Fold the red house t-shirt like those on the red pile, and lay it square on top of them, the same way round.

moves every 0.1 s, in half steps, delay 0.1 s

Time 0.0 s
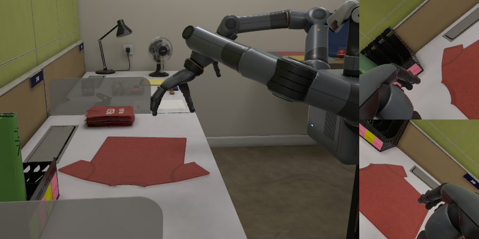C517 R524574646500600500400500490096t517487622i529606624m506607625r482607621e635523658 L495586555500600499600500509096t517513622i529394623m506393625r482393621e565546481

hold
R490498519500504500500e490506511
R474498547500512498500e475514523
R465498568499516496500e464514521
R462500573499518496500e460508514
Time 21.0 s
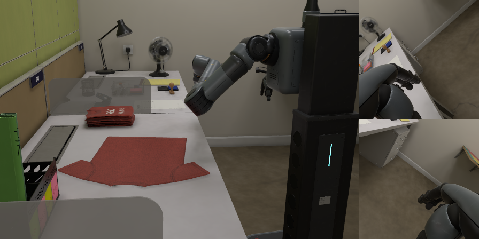C517 R610621757500600500501500600096t517487622i529606623m506607625r482607621e695549744 L527621737500600500500500400096t517513622i529394623m506393625r482393621e517595626

B560500500
B555500500
B550500500
B544500500
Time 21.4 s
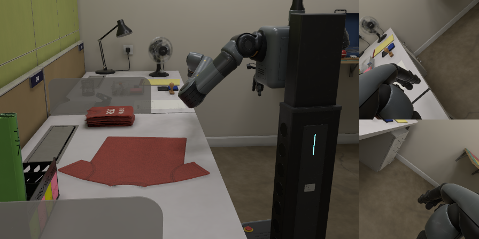C517 R604621783500600500501500600096t517487622i529606623m506607625r482607621e689549770 L521621763500600500500500400096t517513622i529394623m506393625r482393621e512595652

B538500500
B530500500
B522500500
B515500500
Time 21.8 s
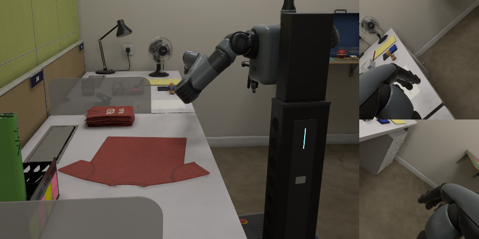C517 R600621800500600500501500600096t517487622i529606623m506607625r482607621e686549786 L517621780500600500500500400096t517513622i529394623m506393625r482393621e508595669

hold
B501500503
B499500510
B500500519
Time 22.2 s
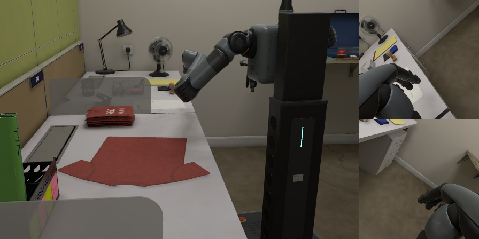C517 R599621804500600500501500600096t517487622i529606623m506607625r482607621e685549790 L516621783500600500500500400096t517513622i529394623m506393625r482393621e507595672

B500500528
L498502500 B500500535
R498500500 L498500499 B500500542
B500500549
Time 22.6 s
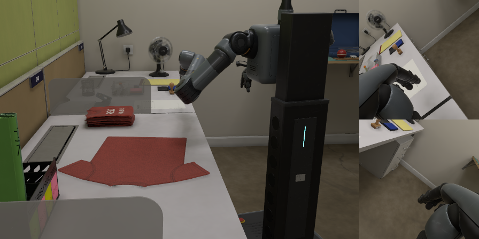C517 R590621802500600500493500600096t517487622i529606623m506607625r482607621e676549795 L509621775500600500508500400096t517513622i529394623m506393625r482393621e508595664

B500500555
R498500499 L500500498 B500500561
B500500566
B500500571
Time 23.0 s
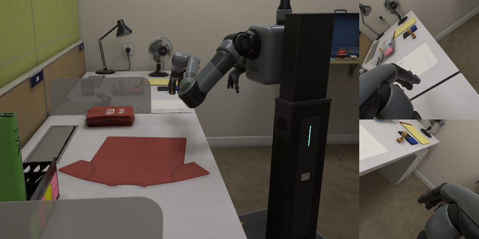C517 R571621796500600500477500597096t517487622i529606623m506607625r482607621e658549803 L496621756500600500524500403096t517513622i529394623m506393625r482393621e513595646

L500500498 B500500575
B500500579
B500500581
B500500582
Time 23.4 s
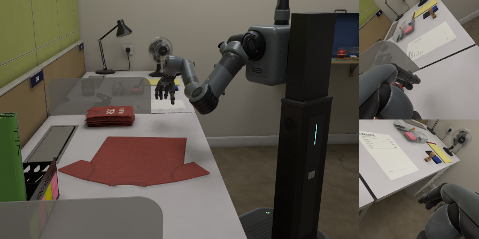C517 R548621782500600500456500590096t517487622i529606623m506607625r482607621e630549809 L483621727500600500545500411096t517513622i529394623m506393625r482393621e525595624

B500500583
B500500583
B500500582
B500500581
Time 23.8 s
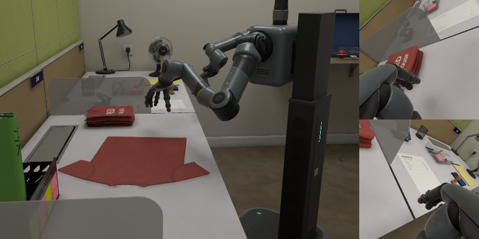C517 R526621762500600500435500576096t517487622i529606623m506607625r482607621e599549808 L477621692500600500566500425096t517513622i529394623m506393625r482393621e543595603

B500500578
B500500574
B500500570
B500500565
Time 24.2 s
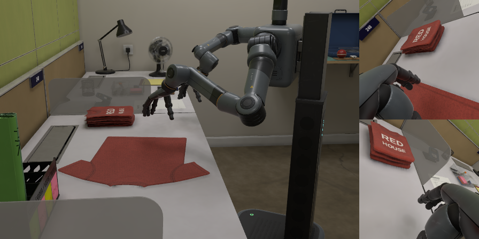C517 R510621738500600500419500558096t517487622i529606623m506607625r482607621e571549801 L480621659500600500582500442096t517513622i529394623m506393625r482393621e565595588

B500500560
B500500553
B500500546
L500500502 B500500539
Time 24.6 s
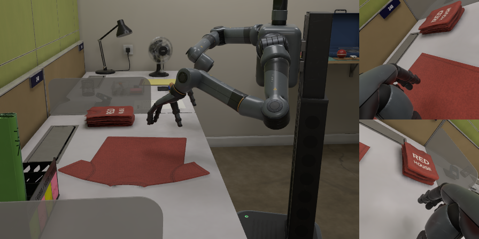C517 R503621718500600500409500542096t517487622i529606623m506607625r482607621e550549790 L487621634500600500591500459096t517513622i529394623m506393625r482393621e584595580

B500500532
R500500502 L499498502 B500500524
B500500516
R501500504 L499500502 B500500508
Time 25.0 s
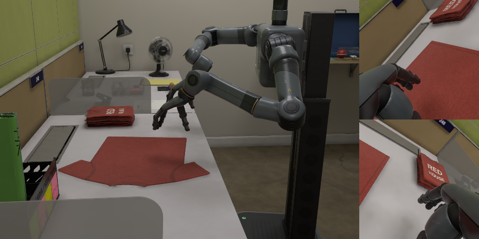C517 R500621706500600500405500533096t517487622i529606623m506607625r482607621e540549783 L493621621500600500595500468096t517513622i529394623m506393625r482393621e595595577

hold
hold
hold
hold
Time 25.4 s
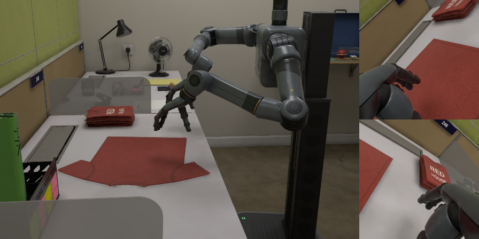C517 R500621704500600500405500531096t517487622i529606623m506607625r482607621e539549782 L494621619500600500595500470096t517513622i529394623m506393625r482393621e596595577

hold
B500500506
B500500520
B500500539
R501500496 L501500496 B500500555
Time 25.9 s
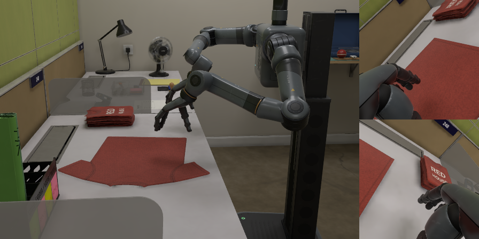C517 R499621702500600500404500529096t517487622i529606623m506607625r482607621e537549780 L495621617500600500596500471096t517513622i529394623m506393625r482393621e598595576

B500500562
L503500497 B500500561
R500498500 L502500500 B500500553
B500500540
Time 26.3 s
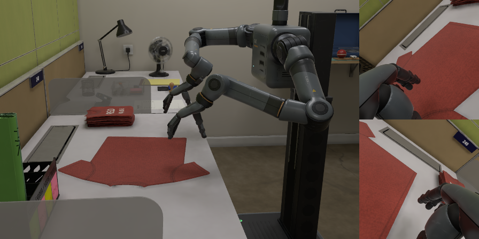C517 R499621681500600500401500512096t517487622i529606623m506607625r482607621e522549765 L510621596500600500599500489096t517513622i529394623m506393625r482393621e618595575

R499500502 L499500502 B500500521
hold
R499500504 L497498505
hold
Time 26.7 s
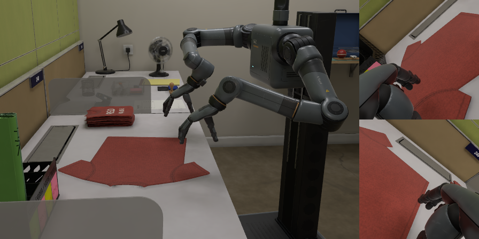C517 R499621671500600500400500504096t517487622i529606623m506607625r482607621e516549756 L517621588500600500600500497096t517513622i529394623m506393625r482393621e627595575

hold
hold
hold
L500500500
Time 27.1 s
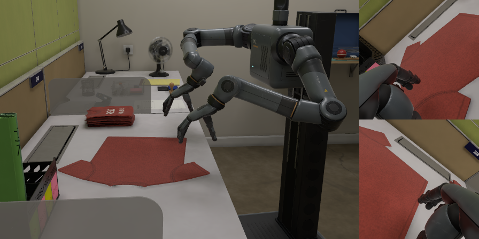C517 R499621672500600500400500505096t517487622i529606623m506607625r482607621e516549757 L516621589500600500600500496096t517513622i529394623m506393625r482393621e626595575

hold
hold
hold
R502510500t500501500r500497500 L502510500t500499500r500504500
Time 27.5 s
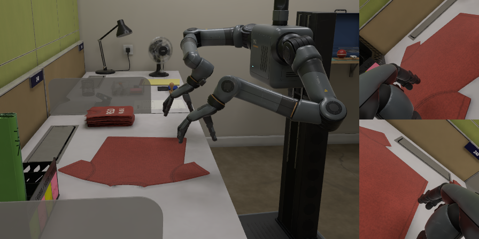C517 R499621672500600500400500505096t517487622i529606623m506607625r482607621e516549757 L516621589500600500600500496096t517513622i529394623m506393625r482393621e626595575

R501520498t500508502i500496501m500497500r501494500 L502520501t500492502i500504501m500503500r501506500
R501524498t500502501i500498501m500498500r500498500 L502524501t500498501i500502501m500502500r500502500
R502524500t500505501i499494501m500493500r500495500 L502526501t500495501i499506501m500507500r500504500
R502524500t500506500i499494500m500495500r500495500 L502526500t500494500i499506500m500505500r500505500
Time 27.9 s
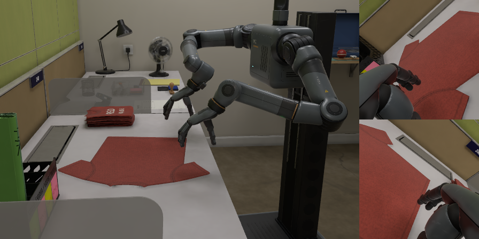C517 R499625672500600500400500505096t517491623i529603624m506605625r482603621e516550756 L517625589500600500600500496096t517509623i529397624m506395625r482397621e627596576

R503524497t500507500m500493500r501493500 L502524500t500493500m500507500r501507500
R503524497t500506500i500495500m500495500 L502522501t500494500i500505500m500505500
R501524498t500506500i499495500m500493500r500495500 L502524501t500494500i499505500m500507500r500505500
R502524500t500507500i499494500r500495500 L502524501t500493500i499506500r500505500
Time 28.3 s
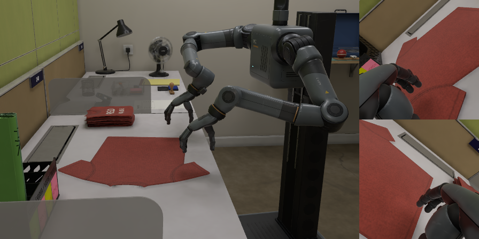C517 R500631671500600500400500505081t517499623i528596625m506597625r483596621e516553755 L517630589500600500600500496081t517501623i528404625m506403625r483404621e629597577

R504524499t500507500i500495500m500493500r501493500 L502524500t500493500i500505500m500507500r501507500
R503524497t500506500i499495500 L502524501500502500500t500494500i499505500
R501524498t500506500i499494500m500493500r501493500 L502524501t500494500i499506500m500507500r501507500
R501524498t500505500 L502524500t500495500
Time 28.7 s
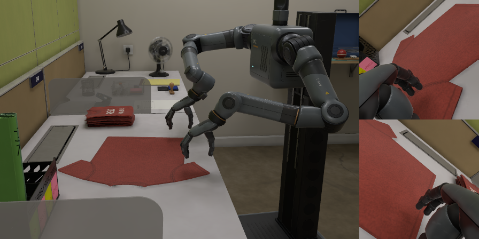C517 R500636671500600500400500505067t517506623i527589625m506590625r484589621e516556753 L518636589500600500600500495067t517493623i527411625m506410625r484411621e630598579

R502524500t500505500i499493500m500493500r501493500 L502524500t500495500i499507500m500507500r501507500
R504522499t500504500 L502524501t499496500
R503522497t500504500i500495500m500495500r500495500 L502522501t499496500i500505500m500505500r500505500
R501518498t500504500i500495500m500495500r500495500 L502518500t500496500i500505500m500505500r500505500
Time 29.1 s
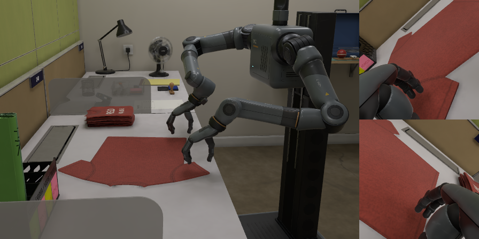C517 R501641670500600500400500505054t517512623i527582625m506583625r484582621e516559752 L518641589500600500600500495054t517488623i527418625m506417625r484418621e631599580

R500514500t499504500i500495500m500495500r500495500 L502514500t500496500i500505500m500505500r500505500
R500512500t499504500i500495500m500495500r500495500 L500512500t500496500i500505500m500505500r500505500
R500510500t500504500i500495500m500495500r500495500 L500510500t500496500i500505500m500505500r500505500
R500510500t500504500i500496500m500495500 L500510500t500496500i500504500m500505500
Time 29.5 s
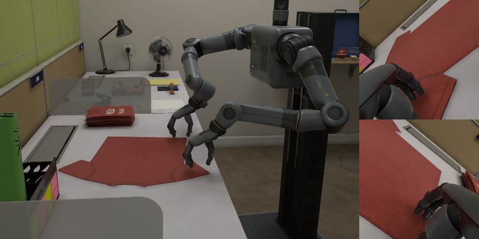C517 R501644670500600500400500505044t517516623i526576625m506577625r485576621e516561751 L518644589500600500600500495044t517484623i526424625m506423625r485424621e631600581

R500510500t500504500 L500510500t500496500
Rt500506500i500497500r500499500 L500506500t500494500i500503500r500501500
Rt501514498i499491499m500496499 Lt501486498i499508499m500504499
Rt500501500i500499500m500499500 Lt500499500i500501500m500501500
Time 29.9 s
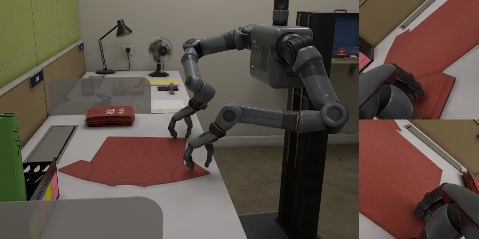C517 R501646670500600500400500505034t517522623i526572625m506573625r485573621e516562751 L518646589500600500600500495034t517478623i526428625m506427625r485427621e631600582

Rt500497500i500502500 Lt500503500i500498500
R500500502
R500506502m500501500 L502506500m500499500
R500510500 L502510501
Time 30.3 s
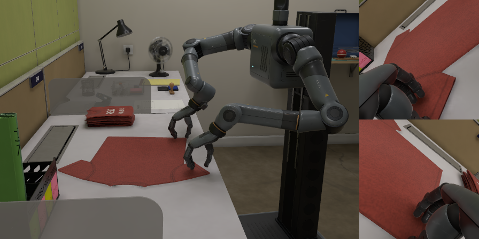C517 R501646670500600500400500505034t517522623i526572625m506572625r485573621e516562751 L518646589500600500600500495034t517478623i526428625m506428624r485427621e631600582

R500512500 L502512501
R500512500 L502512500
R502510500 L502510500
R502506500 L500506500
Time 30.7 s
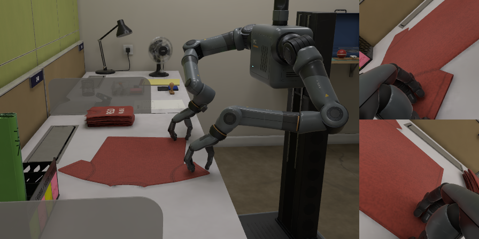C517 R501649670500600500400500505035t517521623i526573625m506572624r485573621e516563750 L519649589500600500600500495035t517479623i526427625m506428624r485427621e632601582

R500504500 L500504500
R500504500 L500504500
hold
R500502500
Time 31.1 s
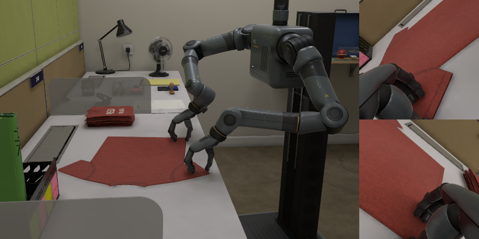C517 R501650670500600500400500505035t517521623i526572625m506572624r485573621e517564750 L519650589500600500600500495035t517479623i526427625m506428624r485427621e632601583

hold
hold
L500502500
L500504500
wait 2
R498502500t500502500i500498500m500499500r500498500 L498502500t500498500i500502500m500502500r500502500
Rt500506500i500497500r501494500 Lt501492499i500504500r501506500
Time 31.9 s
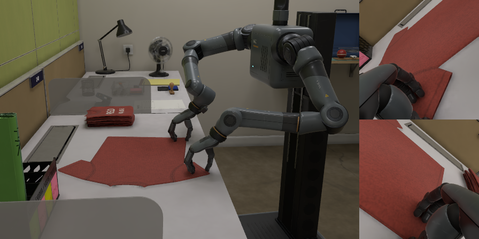C517 R501650670500600500400500505035t517521623i526572624m506572624r485573621e517564750 L519650589500600500600500495035t517479623i526427625m506428624r485427621e632601583

R498502500t500502500i500499500m500498500r500498500 L498502500t502479495i499511497m500506498
R496502501t500504500i500498500r500495500 L498502500t503468489i499518495m500509497r500505500
Rt501517496i499490498m500494499r500496500 L498500500t503469488i499519494m500510497r500504500
Rt503530489i499483495m500491497 L496500499m500508498r500504500
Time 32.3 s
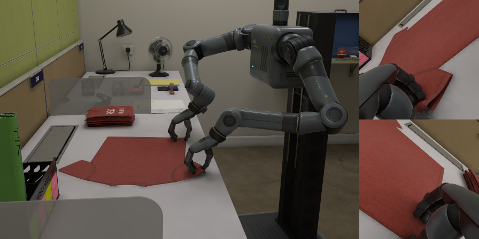C517 R501650670500600500400500505030t517525623i526570624m506571624r485569621e517564750 L518651589500600500600500495009t518461619i525437622m506433623r486433621e632601583

R498502500t504533486i498480494m500489497r500497500 Lt502489496i499511497m500506500r500504500
R496500501t503523489i499485495m500491497r500496500 L498500500t502492497i499511497r500505500
Rt502513495m500493499r500496500 L498498500t501494498i499511497r500505500
R498500500i499487495r500495500 Lt501496500i499510498m500503500r500505500
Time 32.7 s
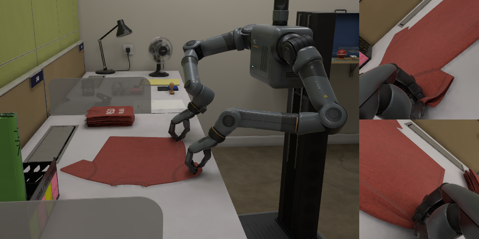C517 R500650670500600500400500505000t518549615i525560622m506561621r486564621e517564750 L518651589500600500600500495000t518453617i525439623m506441622r486437621e631601583

R496500501t502509497i499487496m500495499r500496500 L496500501t501498500i499508498m500502500r500504500
Rt502507497i499490497m500495499r500495500 Li499508498m500502500
R498502500t502505499i499491498 L498500500t501497500i499508498m500502500r500503500
R498502500m500495499r500496500 L498500500t501495499i499509497m500503500
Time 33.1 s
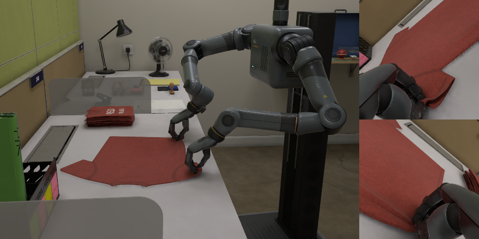C517 R499649670500600500400500505000t517550617i524556622m506558622r486559621e517563750 L517650589500600500600500495000t518454618i525440624m506442623r486443621e630601583

R498502500 L496500499t502489496i499513496m500505499
R498502500t503509496i499489496m500495499r500498500 Lt502485493i499515494m500506498r500502500
R498502499t503510496i499488496m500495499r500498500 L498500500t502485493i499516494m500506497
R496500499t503514493i499486494m500494498 L498500500t503481491i499518493m500507497
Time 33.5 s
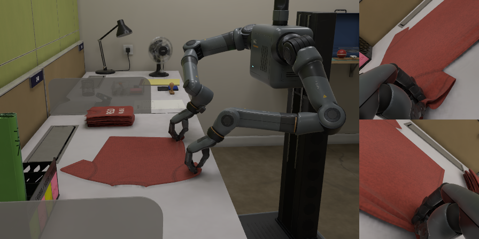C517 R499650670500600500400500505000t517550618i524556623m506556623r487555621e517563750 L517650589500600500600500495000t518454619i525441624m506443624r487445621e630602583

Rt504517491i499483493m500493498r500498500 L496502501t503479488i498520491m500508496
Rt505519490i499483492m500493497 Lt504478488i498521491m500509496r500501500
R498502500i499482492m500492497r500498500 Lt504478488
hold
